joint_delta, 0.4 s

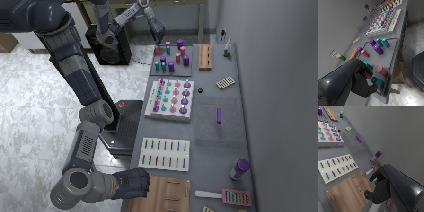R joints 61 60 15 53 26 -112 -83, 372 -632 246, 0 0 -100, 92 40 0, 17, tips 15 24 124, 15 69 126, 6 44 74, -10 40 66, -21 39 60. L joints -2 -7 45 108 42 -98 -79, 317 296 77, 0 0 -100, -71 70 0, 16, tips 15 -25 124, 15 -69 126, 6 -43 74, -10 -40 66, -22 -39 59. Torso joints 635. Base. Camera 529 -756 881, -15 55 -82, 99 9 -12

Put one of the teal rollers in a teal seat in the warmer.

R500500500500500500500499t500500500i500500500m500500499r500500500l500500500 L498487491476504532487499t500500500i500500500m500500499r500500500l500500500 B500500500
